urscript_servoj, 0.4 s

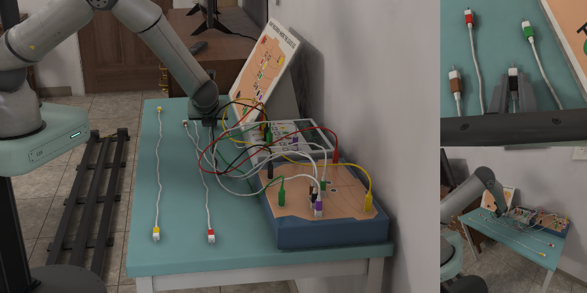R joints -3 53 31 105 47 37 49, 429 380 19, -29 71 -64, 92 38 0, 11. Torso joints 444. Base. Camera 1130 -918 567, -42 82 -39, 89 45 -3
servoj([-0.0437, 0.9168, 0.5369, 1.8306, 0.8262, 0.6434, 0.8556])
rq_move(230)
set_torso([0.444])
set_base([0.000, 0.000, 0.0000])

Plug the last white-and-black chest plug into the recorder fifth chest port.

servoj([-0.1297, 0.7031, 0.4567, 1.8045, 0.6941, 0.7461, 1.0034])
rq_move(255)
set_base([0.000, 0.000, -0.0001])
